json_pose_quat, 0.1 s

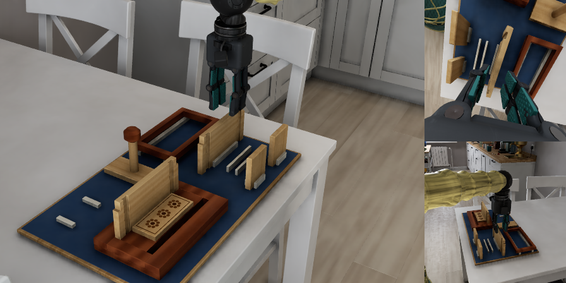R 675 -353 883, 0 0 -100, 100 -6 0, 36. Camera 201 622 1448, 39 -76 -52, -88 -47 2
{"arm": {"position": [0.675, -0.353, 0.883], "rotation": [0.000, 0.729, 0.684, 0.001], "gripper": 0.036}}

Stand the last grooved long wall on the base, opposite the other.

{"arm": {"position": [0.675, -0.353, 0.882], "rotation": [0.001, 0.729, 0.684, 0.000]}}
